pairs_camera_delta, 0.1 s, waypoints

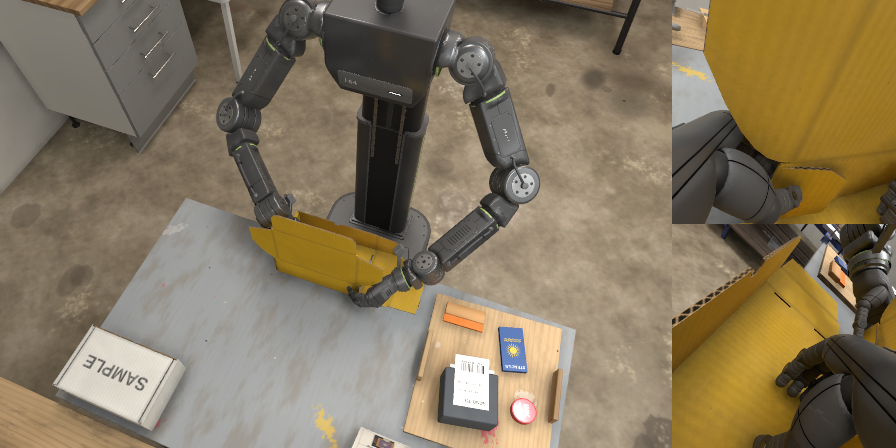R -64 83 1401, 1 53 85, 91 34 -23, 43, tips 12 12 104, 18 68 106, 3 68 105, -10 68 102, -23 70 92. L 42 162 1310, -77 -7 64, 45 -76 46, 1, tips 12 -32 103, 17 -46 104, 4 -46 104, -10 -49 101, -24 -46 92. Base. Camera 2109, -1 -53 -85

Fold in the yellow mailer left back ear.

R: position x=-2 y=+3 z=+8 rotation rx=+0.7 ry=-0.5 rz=+0.4 grip=+1 thumb thumb_x=-1 thumb_y=+2 thumb_z=+0 index index_x=+0 index_y=+1 index_z=+0 middle middle_x=+0 middle_y=+3 middle_z=+1 little little_x=+0 little_y=+0 little_z=+0 | L: position x=-2 y=+0 z=+2 rotation rx=+0.2 ry=+0.1 rz=-0.1 grip=-1 thumb thumb_x=+1 thumb_y=-10 thumb_z=-4 index index_x=+0 index_y=+6 index_z=-2 middle middle_x=+0 middle_y=+3 middle_z=-1 ring ring_x=+0 ring_y=-1 ring_z=+0 little little_x=+0 little_y=-1 little_z=+0 | base forward=+0 left=-1 turn_left=+0.0
